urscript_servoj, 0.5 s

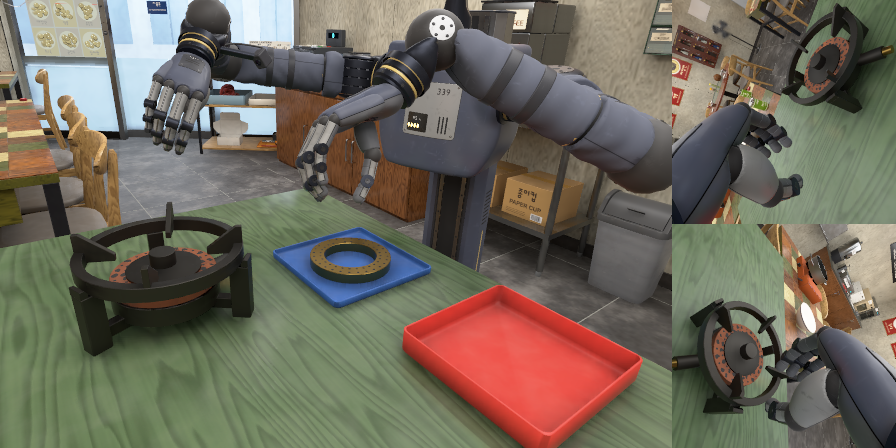R joints 98 47 -80 97 77 -62 -2, 632 -175 1027, 33 -15 -93, 65 75 11, 35, tips 15 22 124, 21 71 126, 4 73 125, -12 72 122, -27 74 109. L joints 81 37 -61 104 59 -78 9, 605 117 1007, 32 18 -93, -70 71 -10, 35, tips 15 -22 124, 21 -71 125, 4 -72 125, -12 -72 122, -27 -74 109. Torso joints 584. Camera 1037 434 1194, -74 -55 -40, -60 80 2
servoj([1.7061, 0.8253, -1.3947, 1.6905, 1.3498, -1.0748, -0.0286]) # right
rq_move(163) # right
set_thumb([0.015, 0.022, 0.124]) # right
set_index([0.021, 0.071, 0.126]) # right
set_middle([0.004, 0.073, 0.125]) # right
set_ring([-0.012, 0.072, 0.122]) # right
set_little([-0.027, 0.074, 0.109]) # right
servoj([1.4207, 0.6516, -1.0590, 1.8149, 1.0311, -1.3662, 0.1632]) # left
rq_move(162) # left
set_thumb([0.015, -0.022, 0.124]) # left
set_index([0.021, -0.071, 0.125]) # left
set_middle([0.004, -0.072, 0.125]) # left
set_ring([-0.012, -0.072, 0.122]) # left
set_little([-0.027, -0.074, 0.109]) # left
set_torso([0.584])

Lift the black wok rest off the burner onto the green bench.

servoj([1.5767, 0.7692, -1.3377, 1.3997, 1.6114, -0.9500, -0.8439]) # right
rq_move(164) # right
set_thumb([0.015, 0.022, 0.125]) # right
set_index([0.021, 0.072, 0.125]) # right
set_middle([0.004, 0.072, 0.126]) # right
servoj([1.4457, 0.4284, -1.1532, 1.4619, 1.1053, -1.1177, -0.3688]) # left
rq_move(164) # left
set_thumb([0.015, -0.022, 0.125]) # left
set_index([0.021, -0.072, 0.125]) # left
set_middle([0.004, -0.072, 0.126]) # left
